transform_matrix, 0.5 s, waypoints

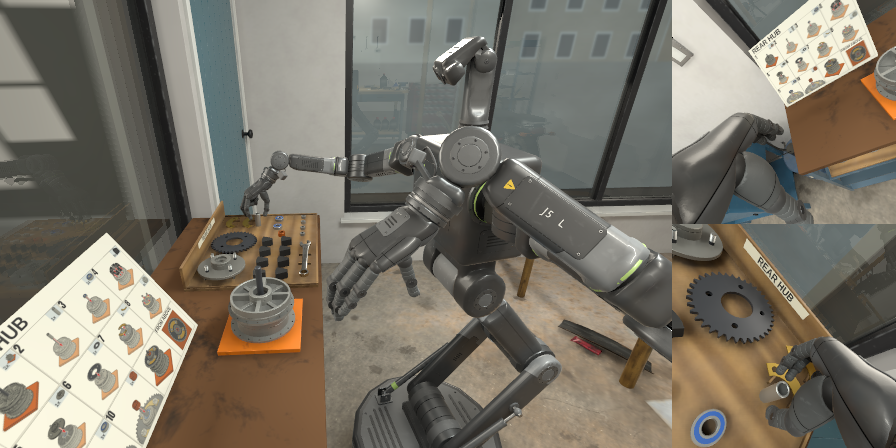R 504 -539 56, 0 0 -100, 99 16 0, 40, tips 15 19 124, 24 74 126, 6 74 125, -10 40 66, -21 39 60. L 358 362 302, 0 0 -100, -100 0 0, 96, tips 15 12 123, 21 -106 124, 4 -106 125, -13 -107 122, -28 -104 102. Base. Camera 511 765 617, -21 -88 -43, -97 23 0
right matrix: -0.160 0.987 0.002 0.504 0.987 0.160 -0.001 -0.539 -0.001 0.002 -1.000 0.056; gripper: 0.040; thumb: 0.015 0.019 0.124; index: 0.024 0.074 0.126; middle: 0.006 0.074 0.125; ring: -0.010 0.040 0.066; little: -0.021 0.039 0.060
left matrix: -0.001 -1.000 0.000 0.358 -1.000 0.001 -0.004 0.362 0.004 0.000 -1.000 0.302; gripper: 0.096; thumb: 0.015 0.012 0.123; index: 0.021 -0.106 0.124; middle: 0.004 -0.106 0.125; ring: -0.013 -0.107 0.122; little: -0.028 -0.104 0.102
base: 0.000 0.000 0.000

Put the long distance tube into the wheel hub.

right matrix: -0.157 0.988 0.006 0.504 0.988 0.157 0.001 -0.539 0.000 0.006 -1.000 0.056; gripper: 0.021; thumb: 0.015 0.028 0.124; index: 0.024 0.062 0.126; middle: 0.006 0.064 0.125
left matrix: 0.001 -1.000 -0.002 0.358 -1.000 -0.001 0.001 0.362 -0.001 0.002 -1.000 0.302
